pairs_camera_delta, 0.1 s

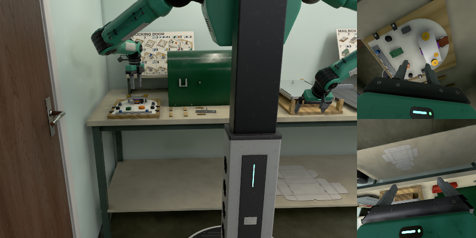R 595 -41 1453, 0 58 82, -100 2 -1, 110. L -238 -185 1793, 1 95 32, 54 -27 80, 47. Base. Camera 532, -1 -95 -32

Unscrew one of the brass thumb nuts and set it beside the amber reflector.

R: position x=+0 y=+0 z=+1 rotation rx=+0.0 ry=+0.1 rz=-0.1 | L: position x=+28 y=+5 z=+33 rotation rx=+0.3 ry=+27.0 rz=+9.2 grip=-9 | base forward=+0 left=+0 turn_left=+0.0
